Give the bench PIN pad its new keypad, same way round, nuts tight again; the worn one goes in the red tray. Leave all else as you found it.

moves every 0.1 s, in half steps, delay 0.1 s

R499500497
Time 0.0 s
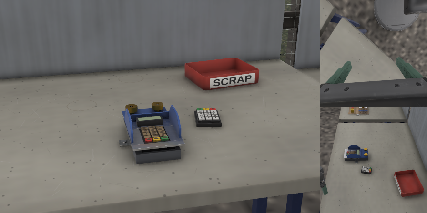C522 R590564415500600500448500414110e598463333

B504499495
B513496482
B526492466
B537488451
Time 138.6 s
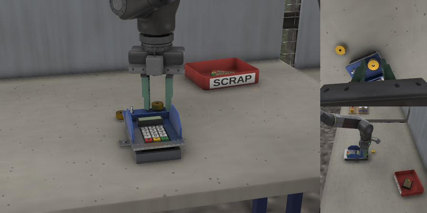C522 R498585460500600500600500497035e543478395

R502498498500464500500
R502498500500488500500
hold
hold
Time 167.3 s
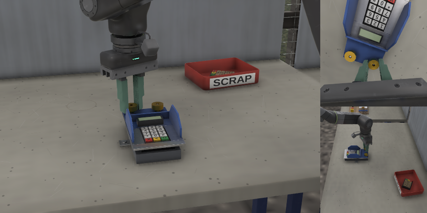C522 R484585458500600501420500439025e536481395

R503500496500612500500
R503500496500610500500
R503500496500610502500
R503500496500612502500
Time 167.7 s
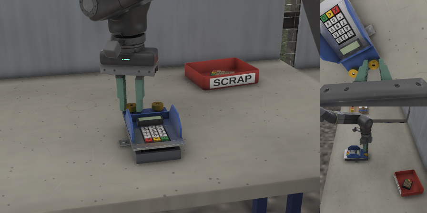C522 R484585458500600501402500519025e536481395

R501500496500612502500
R501500496500610502500
R501500496500610502500
R500500498500610502500
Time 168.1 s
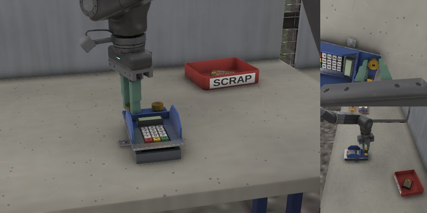C522 R484585457500600500458500591025e536481395

R500500498500612500500
R500500498500600500500
R500500498500580500500
R500500498500552500500
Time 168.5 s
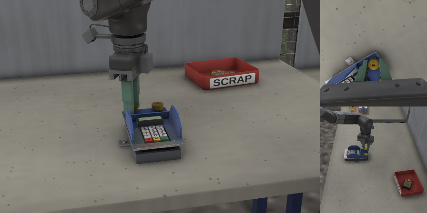C522 R484585457500600500533500594025e536481395

R500500498500522500500
hold
hold
R500500498500500500510
hold
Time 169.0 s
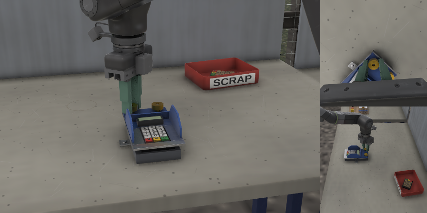C522 R484585457500600500548500588025e536481395

hold
hold
R502498498500496500500
R502498498500474500500
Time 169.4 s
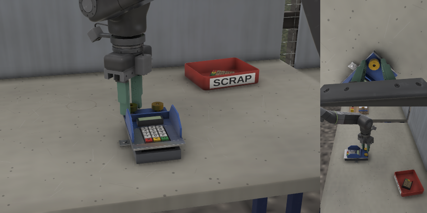C522 R484585457500600500548500588035e536481395

R502498498500448500500
R502498500500420502500
R502498500500400502500
R502498498500392500500
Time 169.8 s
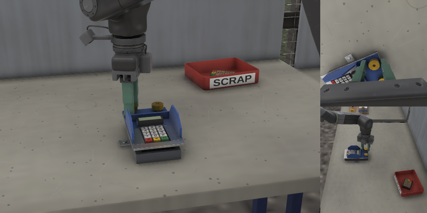C522 R484585457500600500503500600035e536481395

R502498498500390500500
R502498498500388500500
R502498500500388500500
R500500500500390500500
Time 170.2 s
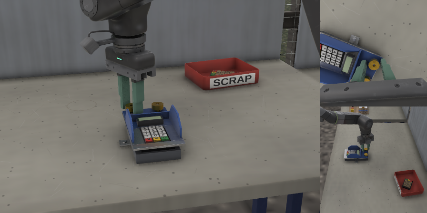C522 R484585457500600500428500569035e536481395

R500500498500390500500
R502498498500390500500
R502498498500390500500
R502498500500388500500
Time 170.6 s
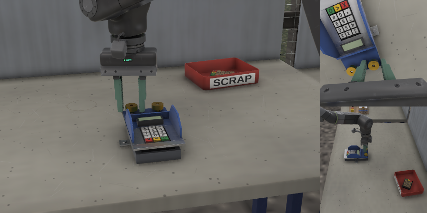C522 R484585457500600500400500493035e536481395

R502498500500388500500
R502498498500390500500
R502500498500390500500
R500500498500390500500
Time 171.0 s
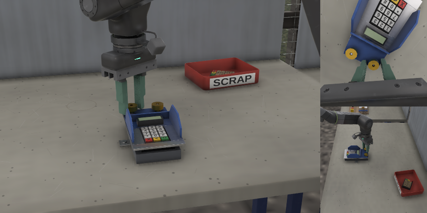C522 R484585457500600500439500421035e536481395

R502498498500390500500
R502498498500388500500
R502498500500388500500
R500498500500390500500
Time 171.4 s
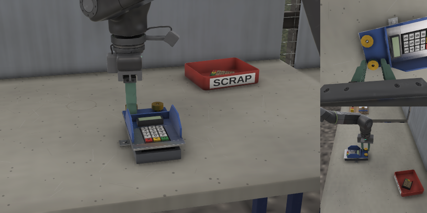C522 R484585457500600500518500402035e536481395

R502498498500390500500
R502498498500390500500
R502498500500390500500
R500500500500388500500
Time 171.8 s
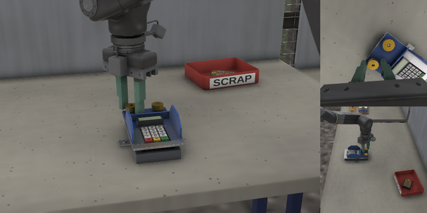C522 R484585457500600500585500448035e536481395

R500500498500392502500
R502498498500410502500
R502498498500434500500
R502498498500464500500
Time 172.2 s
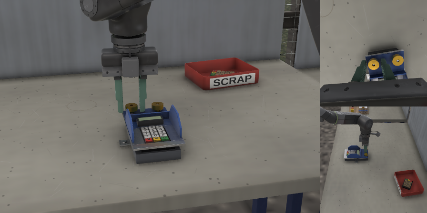C522 R484585457500600500598500518035e536481395

R502498498500488500500
R502498500
hold
hold
hold
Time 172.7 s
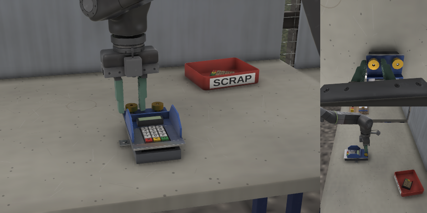C522 R484585457500600500596500528035e536481395

R502498498502500500466
hold
hold
hold
hold
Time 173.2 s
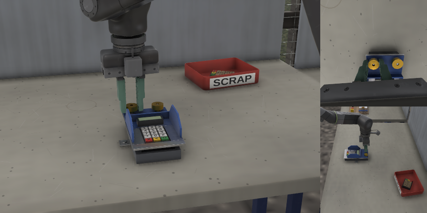C522 R484585457500600501596500528025e536481395

hold
R500500498500514500500
R500500498500538500500
R502500498500566500500
R502500500500592502500
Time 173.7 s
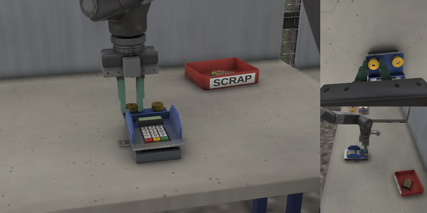C522 R484585457500600501599500515025e536481395

R502500500500606502500
R502500498500610500500
R502500498500610500500
R502500498500610500500
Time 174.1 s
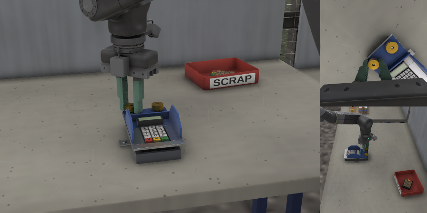C522 R484585457500600500582500443025e536481395

R502500498500612500500
R502500498500612500500
R504500499500610500500
R504500499500610500500
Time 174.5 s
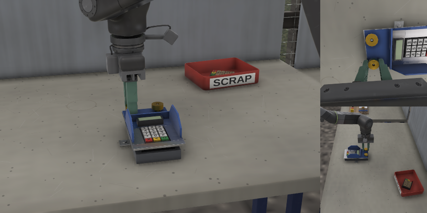C522 R484585457500600500523500403025e536481395

R505500497500612500500
R503500496500612500500
R503500496500610500500
R503500496500610500500
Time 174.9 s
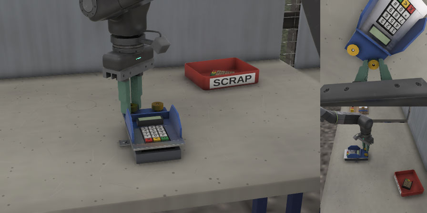C522 R484585458500600500443500418025e536481395

R503500496500612500500
R503500496500612500500
R503500496500610500500
R503500496500610500500
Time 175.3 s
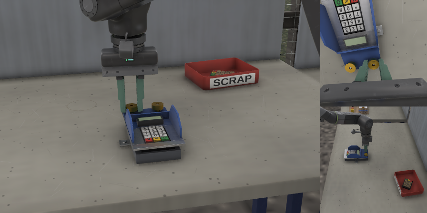C522 R484585458500600500400500498025e536481395

R501500496500610500500
R501500496500610500500
R501500496500612502500
R501500496500612502500
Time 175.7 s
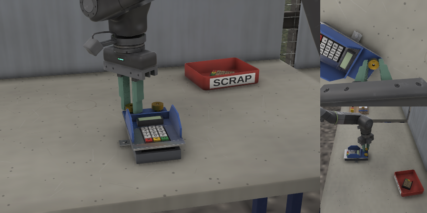C522 R484585458500600500431500573025e536481395

R501500496500610500500
R501500496500610500500
R500500498500600500500
R500500498500580500500
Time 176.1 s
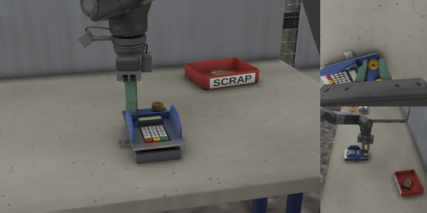C522 R484585457500600500509500600025e536481395

R500500498500552500500
R500500498500522500500
R500500498500506500500
hold
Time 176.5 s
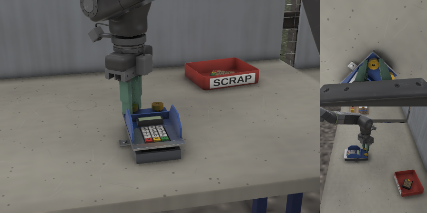C522 R484585457500600500548500588025e536481395

hold
R500500498500500500510
hold
hold
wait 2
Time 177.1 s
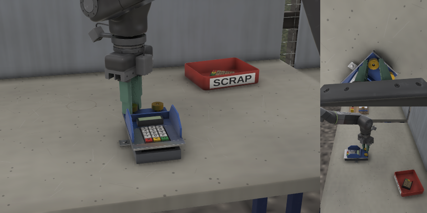C522 R484585457500600500549500587026e536481395

hold
R502498498500486500500
R502498498500460500500
R502498500500432500500
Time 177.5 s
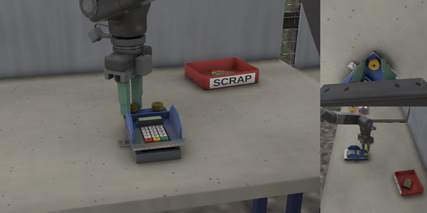C522 R484585457500600500545500589035e536481395

R502498500500408500500
R502498500500396500500
R500498498500390502500
R500498498500388502500
